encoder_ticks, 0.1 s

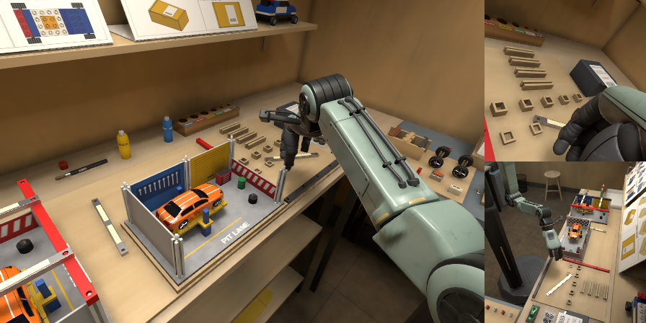R joints 74 -10 116 -16 -69 26, 165 -428 903, 2 -6 -100, -16 -99 5, 27, tips 19 33 148, 31 79 150, 9 79 150, -14 49 79. Torso joints 763. Base. Camera 326 148 1292, -6 -82 -57, -100 2 8
2894,1930,3368,1869,1267,2345,27,19,33,148,31,79,150,9,79,150,-14,49,79,763,0,0,2048

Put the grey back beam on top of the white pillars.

2976,1926,3364,1986,1311,2161,27,19,33,149,31,79,150,9,80,150,-14,49,79,763,0,0,2048
